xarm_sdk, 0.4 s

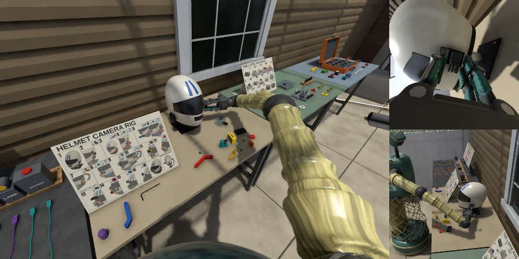R 961 -319 954, 2 100 -1, 0 -1 -100, 34. Base. Head -15 40. Camera 133 -23 1484, 74 -19 -64, -26 -97 0
arm.set_servo_cartesian([961.4, -319.3, 953.5, -90.6, 0.1, -1.0])
arm.set_gripper_position(259)
base.move(0.0, 0.0, 0.0)
head.move(-14.8, 40.1)

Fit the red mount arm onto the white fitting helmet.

arm.set_servo_cartesian([958.1, -351.9, 953.3, -91.0, -0.5, -0.8])
base.move(-0.1, 0.0, 0.0)
